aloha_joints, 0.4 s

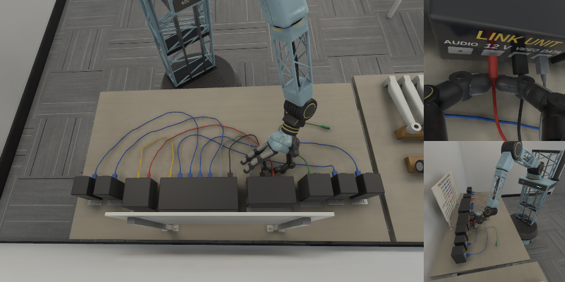R joints -1 65 5 90 86 -42 28, 869 -109 34, 39 -59 -70, -59 -75 31, 3, tips 0 -15 158, 30 111 166, 0 11 160, -30 111 168. Torso joints 569. Base. Camera 992 -383 976, -36 14 -92, 53 85 -7
[-0.019, 1.140, 0.084, 1.571, 1.501, -0.731, 0.484, 0.02, 0.000, -0.015, 0.158, 0.030, 0.111, 0.166, 0.000, 0.011, 0.160, -0.030, 0.111, 0.168, 0.569, 0.000, 0.000, 0.000]

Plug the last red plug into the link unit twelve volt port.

[-0.008, 1.147, 0.086, 1.545, 1.514, -0.727, 0.453, 0.00, 0.000, 0.000, 0.149, 0.030, 0.102, 0.172, 0.000, -0.012, 0.144, -0.030, 0.100, 0.174, 0.569, 0.000, 0.000, 0.000]
